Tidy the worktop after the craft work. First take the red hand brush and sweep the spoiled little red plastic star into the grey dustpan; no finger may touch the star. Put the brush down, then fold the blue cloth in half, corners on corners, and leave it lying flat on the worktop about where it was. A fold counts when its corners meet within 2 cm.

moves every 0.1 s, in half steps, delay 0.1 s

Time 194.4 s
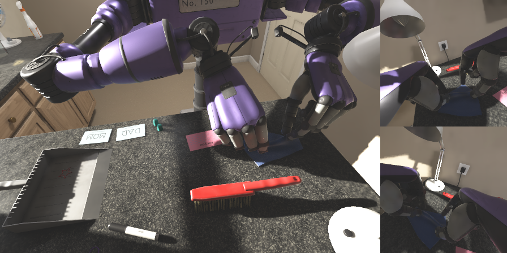C544 R545613347537593506513501401027t526545717i527621720m511576630r483570616l463568604e392564380 L572611351465592481487516598000t528430715i529402717m511421609r483425598l462427589e704563453

hold
L500498504500500500500
Ri500500499
Rm499500500 L500496502
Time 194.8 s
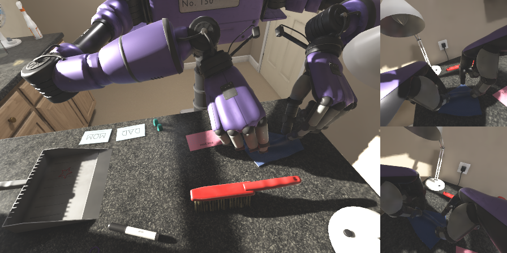C544 R545613347537593506513502401027t526545717i527621720m510576630r483570616l463568604e392564380 L572611351465592481487515598000t528430715i529402717m511421609r483425598l462427589e704562453

hold
Ri500501500 L498498502
hold
Ri501500500m499500500
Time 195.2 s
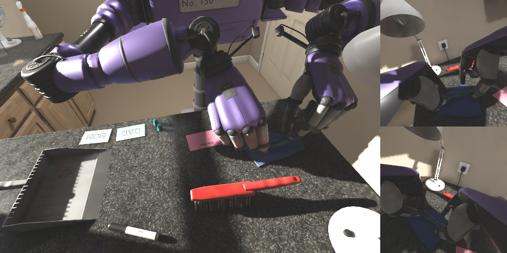C544 R545613347537593506513501401027t526545717i528620719m510576630r483570616l463568604e392564380 L572611351465592481487515598000t528430715i529402717m511421609r483425598l462427589e704562453

R500502504
R499518506496500500500m499500500
R499534506494500499500m499500500e495526506
R499540506i500501500m498500500e495528506
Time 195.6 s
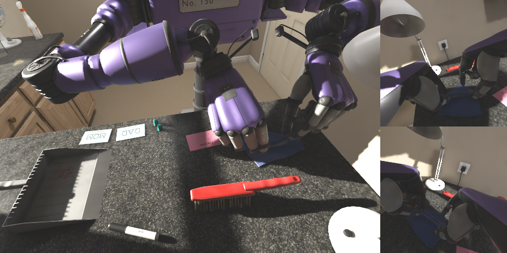C544 R545616348537593505513500401027t526545717i529620720m509576630r483570616l463568604e392565380 L572611351465592481487515598000t528430715i529402717m511421609r483425598l462427589e704562453

R500530504498500498500i501501500m499500500
R500516504
Ri500500501
Rt500501500i498502500m501500500
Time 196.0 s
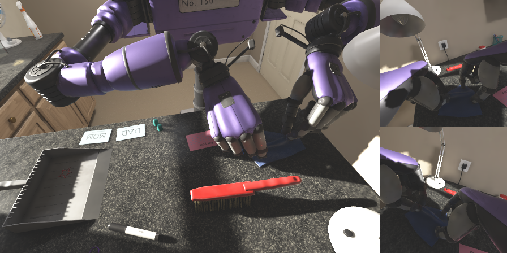C544 R545621348538593504513499401027t526545717i531621720m508577630r483570616l463568604e391569381 L572611351465592481487515598000t528430715i529402717m511421609r483425598l462427589e704562453

Rt500507499i498495499m501500497r500501497l501501497
Rt501514497i499487496m501499494r500500495l501501495
R502502502t501516496i500484496m501499494r500500495
Rm501500494r500500495l501501496
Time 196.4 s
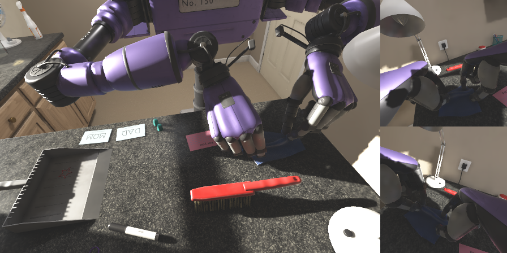C544 R545621348538593504513499401012t527556715i529612717m509576625r483570612l463569600e391569381 L572611351465592481487515598000t528430715i529402717m511421609r483425598l462427589e704562453

R502500502t500503500i500497500m501500494r500501495l501501496
R502500504t499497502i499502501m501500495r500501495l501501496
R502502504t499495502i498504502m501500495r499501495l500501496
Rt499495502i498504502m501500495r499501495l500501496
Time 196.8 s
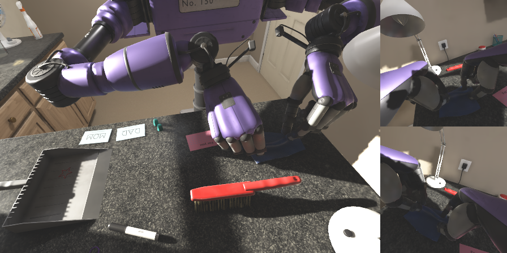C544 R545622348538593504513499401004t528561715i529608717m511576618r483571605l463571595e391569381 L572611351465592481487515598000t528430715i529402717m511421609r483425598l462427589e704562453

R502504502t499495502i498503501m500501496l500501496
Rm500502499r500502499l500501499
R502506504t499496501m500501502r500501501l501500502
Rt499493501i499503501m500500508r500499503l500500505
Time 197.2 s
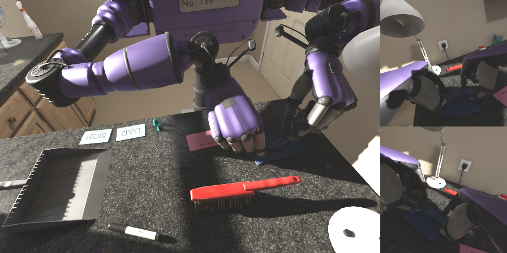C544 R545622348538593504513498401009t527559716i527611718m512577613r483572602l462572592e391570381 L572611351465592481487515598000t528430715i529402717m511421609r483425598l462427589e704562453

Rt499490501i499504501r500498510l501497509
Rt499494502i500503501m499500514r500498512l501497510
Rt499500501i500500501m499500510
Rt499507499i500493498m499500502r500501500l501500500
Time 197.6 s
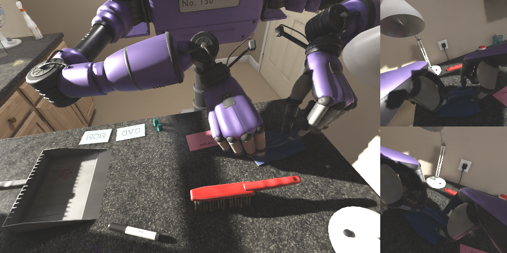C544 R545621348538593504513498401014t528554717i527614719m511576627r483570614l463569603e391570381 L572611351465592481487515598000t528430715i529402717m511421609r483425598l462427589e704562453

Rt499513497i501486497m500499494r500500495l501501496
Rr500500495l501501496
Rt499510498i501491498m500500494r500500495l501501496
R502504502t500507498i501493498m500500494r500501495l501501496
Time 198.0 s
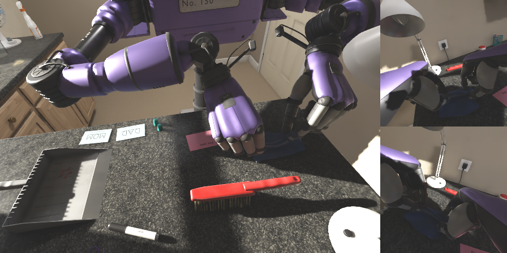C544 R545622348538593504513499401000t528566714i528601717m511575622r483570610l463570599e391570381 L572611351465592481487515598000t528430715i529402717m511421609r483425598l462427589e704562453

Rt500507498i501493498m500500495r500501495l500501496
R502504502t500507498m500500495r499501495l500501496
Ri501494499m500500495r499501495l500501496
R500506502m500501495r499501495l500501496
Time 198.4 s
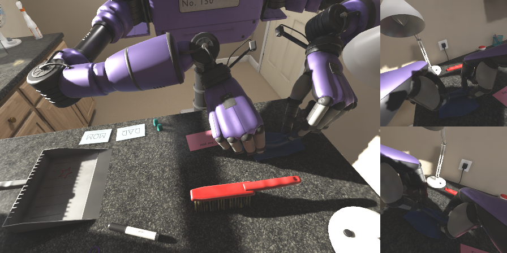C544 R546622348538593504513499401000t528568714i529599716m511576615r483571603l463571594e392570381 L572611351465592481487515598000t528430715i529402717m511421609r483425598l462427589e704562453

Rt500508498i501493498m500502497r500502497l500501496
Ri501493498m500502498r500502498l500501497
R502506502m500502498r500503498
Ri501492498
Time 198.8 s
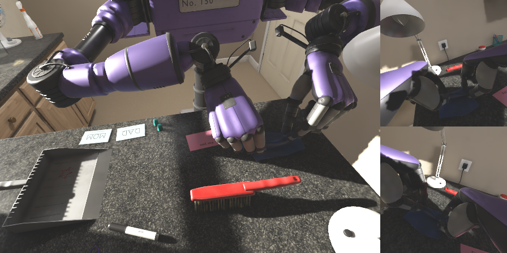C544 R546622348538593504513499401000t528569714i529598717m512578611r483573599l462573589e392570381 L572611351465592481487515598000t528430715i529402717m511421609r483425598l462427589e704562453

Rt500509498r499502499
hold
Ri501491497
R502504502t500510497
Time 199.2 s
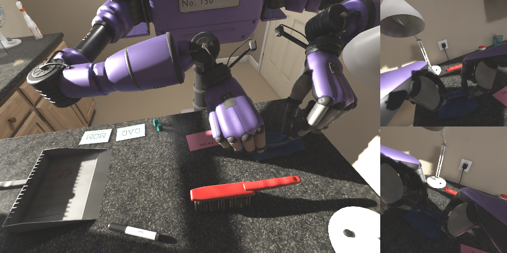C544 R546622348538593504513499401000t528569715i529599717m512579610r482575598l461573589e392570381 L572611351465592481487515598000t528430715i529402717m511421609r483425598l462427589e704562453

Ri501490497
hold
hold
R500506502
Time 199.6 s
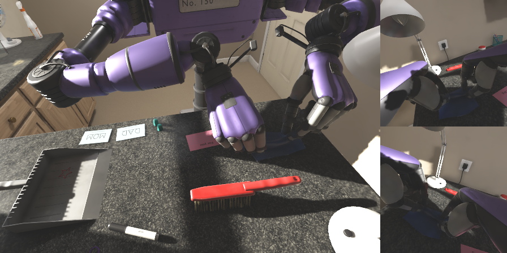C544 R546622348538593504513499401000t528569715i529598717m512579610r482575598l461573589e392570381 L572611351465592481487515598000t528430715i529402717m511421609r483425598l462427589e704562453

hold
hold
hold
hold
